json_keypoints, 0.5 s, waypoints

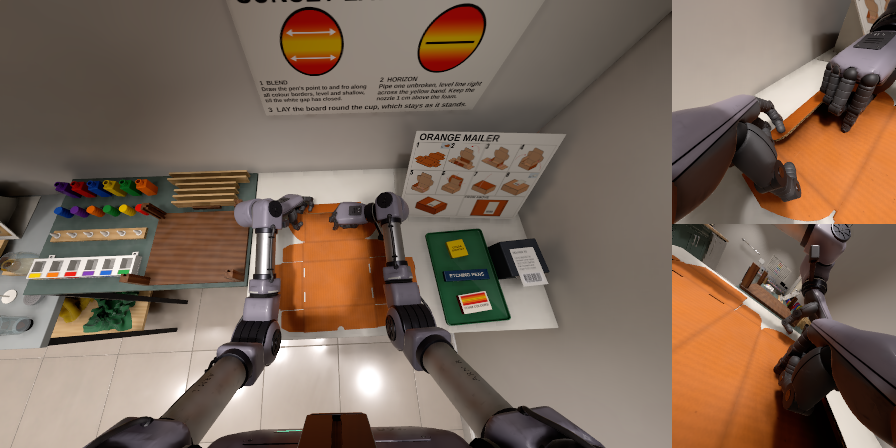R 505 -10 12, 4 39 -92, 8 92 39, 0, tips 21 44 80, 21 52 126, 5 43 74, -11 40 66, -27 37 59. L 538 96 25, -16 -37 -92, -91 41 -1, 28, tips 16 -15 108, 23 -74 108, 5 -44 74, -11 -40 66, -27 -38 60. Base. Camera 217 -2 779, 36 -1 -93, -2 -100 0
{"right": {"points": [500.9, -57.1, 122.8, 504.5, -19.4, 8.5, 506.1, -1.1, 16.4], "thumb": [20.7, 44.0, 80.2], "index": [20.8, 51.5, 125.9], "middle": [5.0, 43.5, 74.5], "ring": [-11.3, 39.8, 66.4], "little": [-27.0, 37.5, 59.3]}, "left": {"points": [556.9, 140.8, 135.2, 515.7, 106.1, 25.3, 559.9, 86.4, 25.5], "thumb": [15.6, -15.5, 108.4], "index": [23.4, -74.1, 108.1], "middle": [5.0, -43.7, 74.1], "ring": [-11.3, -40.0, 66.1], "little": [-27.0, -37.6, 59.6]}, "base": [0.0, 0.0, 0.000]}

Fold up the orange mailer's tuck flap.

{"right": {"points": [496.4, -52.5, 108.5, 499.9, -16.7, -6.4, 501.6, 1.8, 1.1], "thumb": [20.7, 44.1, 80.1], "index": [20.8, 56.0, 126.8], "middle": [5.0, 43.5, 74.4], "ring": [-11.2, 39.8, 66.3], "little": [-27.0, 37.7, 59.7]}, "left": {"points": [607.7, 135.1, 155.4, 557.5, 110.2, 46.5, 602.2, 90.6, 41.4], "thumb": [15.6, -15.1, 108.4], "index": [23.3, -75.6, 109.5], "ring": [-11.2, -40.0, 65.4], "little": [-27.0, -37.6, 59.7]}}
